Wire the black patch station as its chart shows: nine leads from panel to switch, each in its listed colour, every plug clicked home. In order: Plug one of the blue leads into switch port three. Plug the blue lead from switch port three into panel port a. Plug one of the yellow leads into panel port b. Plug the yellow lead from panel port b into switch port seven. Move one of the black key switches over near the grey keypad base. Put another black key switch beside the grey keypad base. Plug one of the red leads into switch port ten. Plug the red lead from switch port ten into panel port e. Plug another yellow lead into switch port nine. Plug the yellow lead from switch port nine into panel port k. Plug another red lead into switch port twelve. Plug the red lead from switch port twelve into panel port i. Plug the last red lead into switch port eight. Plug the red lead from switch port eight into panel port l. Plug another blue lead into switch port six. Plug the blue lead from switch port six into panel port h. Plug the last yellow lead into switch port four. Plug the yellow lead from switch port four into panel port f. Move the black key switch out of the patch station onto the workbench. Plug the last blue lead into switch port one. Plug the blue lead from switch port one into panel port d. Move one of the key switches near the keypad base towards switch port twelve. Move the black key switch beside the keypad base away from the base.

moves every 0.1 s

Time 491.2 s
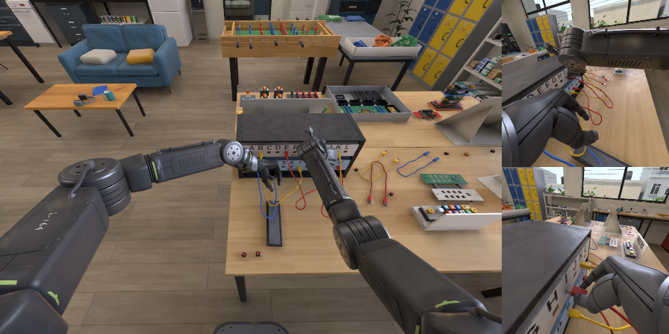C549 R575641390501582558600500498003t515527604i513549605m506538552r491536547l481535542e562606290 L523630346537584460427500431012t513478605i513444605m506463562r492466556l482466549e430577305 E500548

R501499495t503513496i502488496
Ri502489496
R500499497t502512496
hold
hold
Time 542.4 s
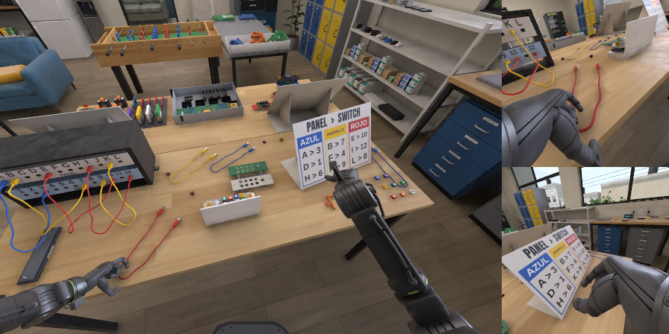C549 R568622351470571564591500542012t513522604i513556605m506536562r492534555l482533550e592619249 L398683292547588498497500400034t513493593i513429594m506463562r491467556l482467550e378578241 E500548

L501478499
L501470499
L501463499
L501456499
L501455498
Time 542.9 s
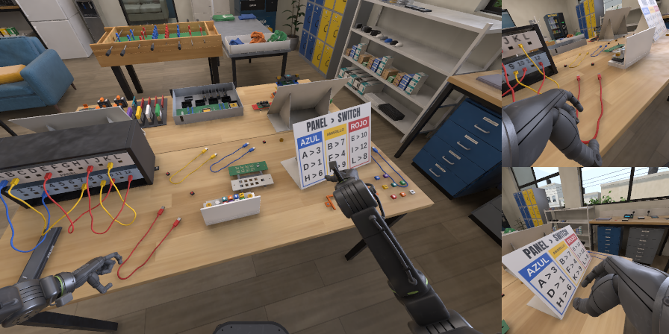C549 R568622351470571564591500542012t513522604i513556605m506536562r492534555l482533550e592619249 L398670292547588498497500400034t513493593i513429594m506463562r491467556l482467550e375565239 E500548

L501467498
hold
hold
hold
L501499499
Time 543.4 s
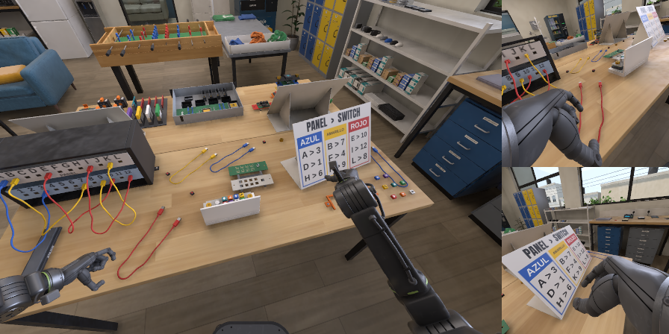C549 R568622351470571564591500542012t513522604i513556605m506536562r492534555l482533550e592619249 L398662292547588498497500400034t513493593i513429594m506463562r491467556l482467550e374557238 E500548

hold
Lt500502502i499497503
Lt500506508i499492508
Lt500512510i499487509
Lt502514508i501488506
Lt501510503i501493502
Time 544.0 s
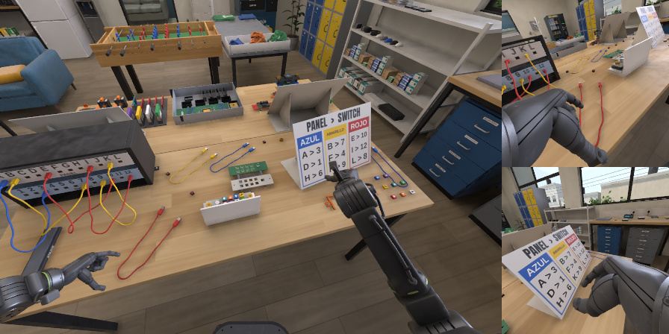C549 R568622351470571564591500542012t513522604i513556605m506536562r492534555l482533550e592619249 L398662292547588498497500400056t514507604i512412604m506463562r491467556l482467550e374557238 E500548

Lt500505500i501497500
Lt498503500
hold
R500501498t500497500i500503500 L503499500t499501500
R494507495t500496500i500504500 L510497504501495499500
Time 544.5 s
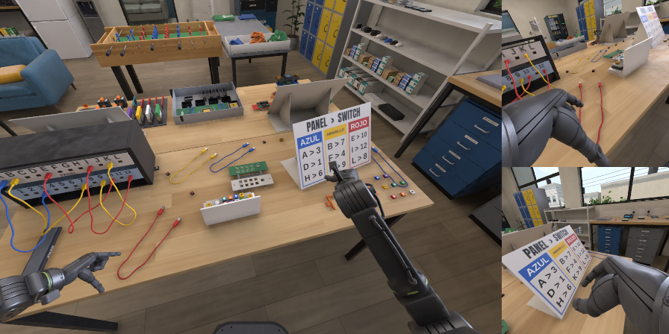C549 R568622351470571564591500542014t513521604i513558605m506536562r492534555l482533550e592619249 L399661292547588498497500400061t512511603i513411604m506463562r491467556l482467550e374557238 E500548

R487515491501499500500t500497500 L520494509501489498500
R480523488 L530491513501483496500
R475527486501498501500 L537490515501479495500
R472531484501498501500 L542489516501476494500
R470533483501498501500e484509482 L545489518501474494500
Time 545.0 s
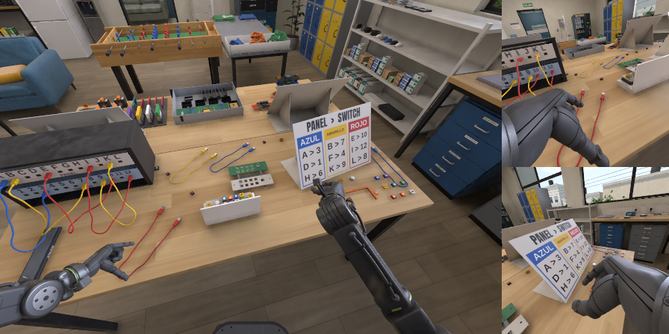C549 R558633345468570564590500544017t512519604i513560605m506536562r492534555l482533550e587623243 L413657299552584515525501403061t512511603i513411604m506463562r491467556l482467550e374558238 E500548

R467536481501498501500e483508481 L547488519501472495500
R463541479501497501500e480508480 L551488520502471495500
R461544478501497501500e476509479 L551489520502470495500
R461543478501497501500e475508481 L549489518502472495500e512547517
R463540479501498501500e477506483 L544490516503475496500
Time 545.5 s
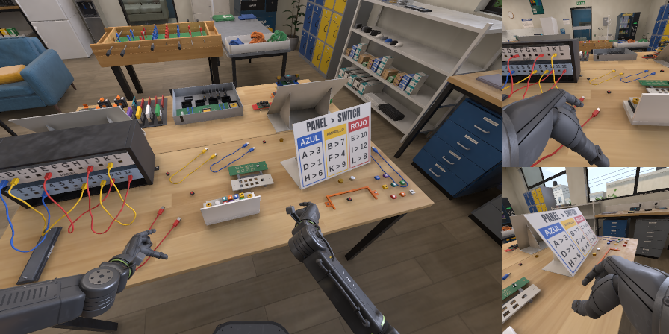C549 R541651337465568564588500547017t512519604i513560605m506536562r492534555l482533550e577627235 L434652309547579539564500423061t512511603i513411604m506463562r491467556l482467550e376572242 E500548

R466536481501498501500 L538491514503479497500
R471532483501498501500 L529493511503484498500
R475528485501498501500
R481521488 L507497502501496499500
L502499499
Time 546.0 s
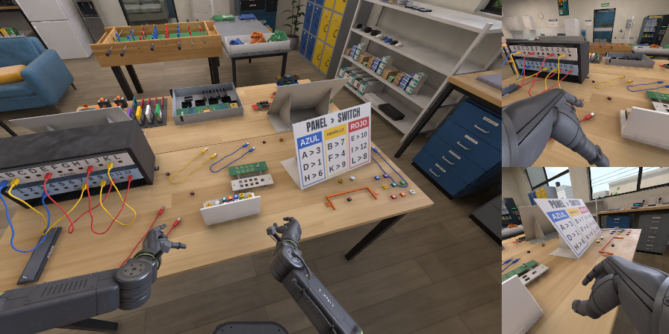C549 R529664331463567565587500549017t512519604i513560605m506536562r492534555l482533550e568628230 L443650313541577549576501435061t512511603i513411604m506463562r491467556l482467550e382586248 E500548

R496504496500499500500
hold
hold
hold
hold
hold
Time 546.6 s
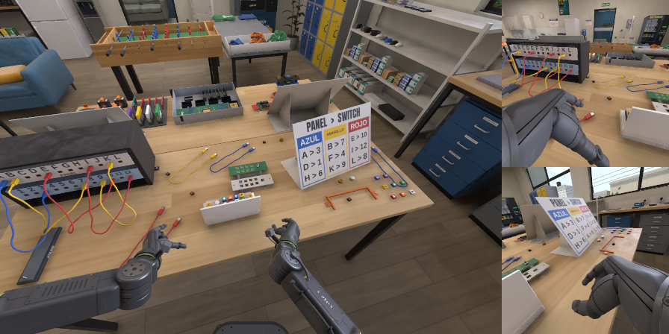C549 R528665330463567564587500550017t512519604i513560605m506536562r492534555l482533550e568628229 L443650313541577549576500435061t512511603i513411604m506463562r491467556l482467550e382586248 E500548

B499503499
B498509497
B497517495
B496524493
B495530490
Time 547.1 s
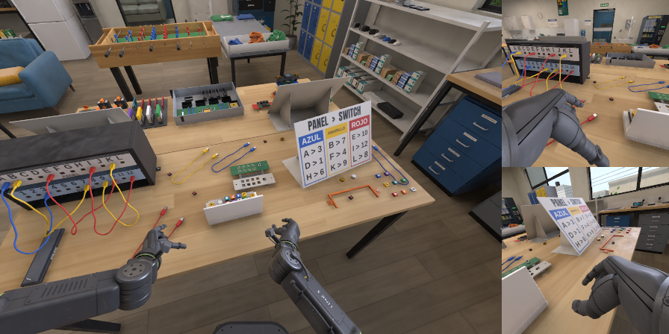C549 R528665330462567564587501550017t512519604i513560605m506536562r492534555l482533550e567628229 L443650313541577549576501436061t512511603i513411604m506463562r491467556l482467550e381586247 E500548

B493536488
B492543486
B492548485
B491552484
B490555482
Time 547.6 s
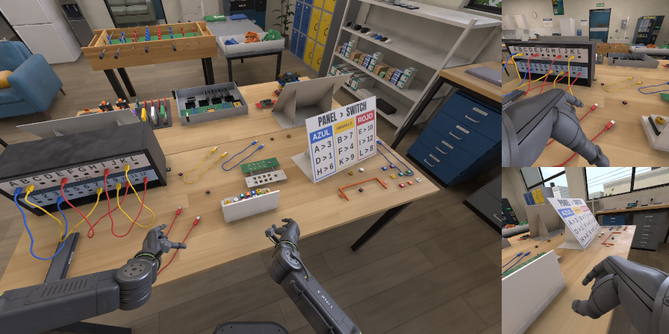C549 R528665330463567564587500550017t512519604i513560605m506536562r492534555l482533550e567628229 L443650313541577549576501435061t512511603i513411604m506463562r491467556l482467550e382586248 E500548

B490559481
B490562480
B489563480
B489564480
B489564480
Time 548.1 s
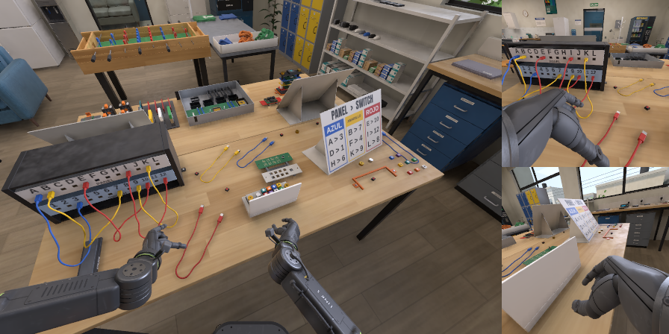C549 R529665330463567564587500550017t512519604i513560605m506536562r492534555l482533550e568628230 L443650313541577549576500435061t512511603i513411604m506463562r491467556l482467550e382586248 E500548

B489563480
B489561480
B490559481
B491556482
B491551484
